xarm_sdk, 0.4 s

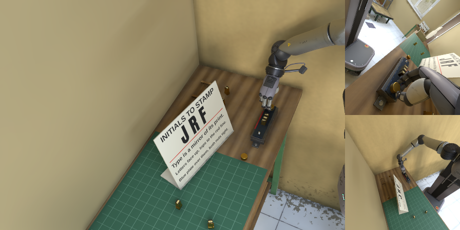R 263 -476 48, 0 0 -100, 41 91 0, 7, tips 6 29 103, 19 52 105, 5 44 103, -9 36 47. Base. Camera 325 428 1023, 22 -64 -74, -98 -18 -13
arm.set_servo_cartesian([262.9, -476.4, 47.8, 179.8, 0.0, 155.8])
arm.set_gripper_position(70)
arm.move_thumb(6.1, 29.1, 102.8)
arm.move_index(18.9, 52.3, 105.3)
arm.move_middle(4.5, 44.5, 103.2)
arm.move_ring(-9.0, 36.0, 46.9)
base.move(0.0, 0.0, 0.0)

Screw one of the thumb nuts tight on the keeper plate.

arm.set_servo_cartesian([259.2, -475.2, 48.6, 179.9, -0.2, 155.6])
arm.set_gripper_position(1)
arm.move_thumb(21.7, 55.6, 89.9)
arm.move_index(17.3, 34.4, 97.4)
arm.move_middle(4.6, 39.1, 99.6)
arm.move_ring(-8.6, 35.5, 47.3)
base.move(-0.1, 0.0, 0.0)
